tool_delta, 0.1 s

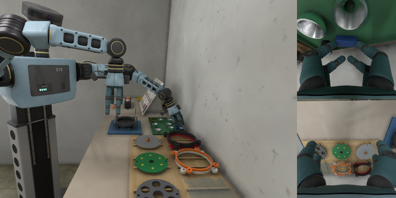R -123 181 620, 0 100 0, -9 0 100, 112, tips 19 -73 128, 19 72 128, -19 72 128, -19 -72 128. L 228 386 995, 51 85 -13, 25 0 97, 38, tips 19 26 130, 19 -28 131, -19 -10 126, -19 10 126. Base. Camera 422, 1 23 97, 100 -5 0

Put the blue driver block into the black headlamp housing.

R500500500t500504502i500494503m500494503r500506503 L493500488501500500485t500488497i500518495m500500500r500500500 B500500500
